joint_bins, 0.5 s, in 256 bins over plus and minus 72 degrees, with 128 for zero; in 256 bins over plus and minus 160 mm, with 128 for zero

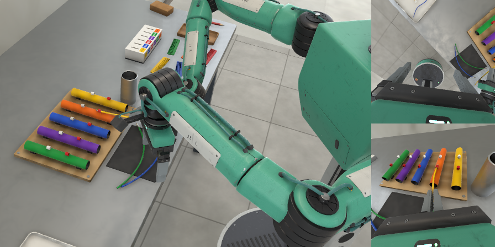R joints 83 61 -116 124 6 -72 -71, 587 -332 62, 81 -22 -55, -28 -96 -2, 4. L joints 96 17 -85 81 94 -97 65, 633 23 250, 0 0 -100, 0 -100 0, 110. Torso joints 661. Camera 866 660 994, -31 -67 -68, -94 32 12

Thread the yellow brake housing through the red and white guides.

131 129 128 125 135 135 122 1 128 128 128 128 128 128 128 255 128
